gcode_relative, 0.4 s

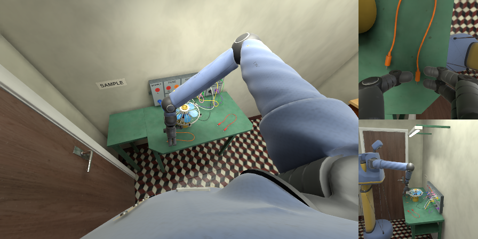R 566 -51 32, 0 5 -100, -100 2 0, 21, tips 0 -23 159, 15 21 160, -15 22 161. Base. Head -12 53. Camera 130 -22 856, 59 -13 -80, -22 -98 0

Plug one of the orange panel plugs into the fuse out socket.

G91 G1 X0.1 Y0.3 Z-3.6 A0.0 B0.0 C0.0 S21.3
